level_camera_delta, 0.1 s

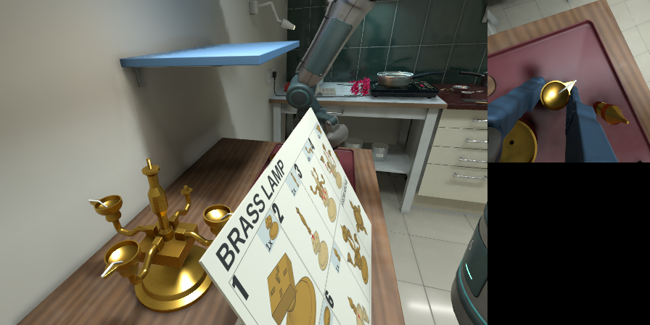R 230 386 771, 33 93 19, 51 0 -86, 41. Base. Camera 412, -2 45 89, 100 5 0

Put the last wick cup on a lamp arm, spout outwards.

R500494500500500500490 B500500500
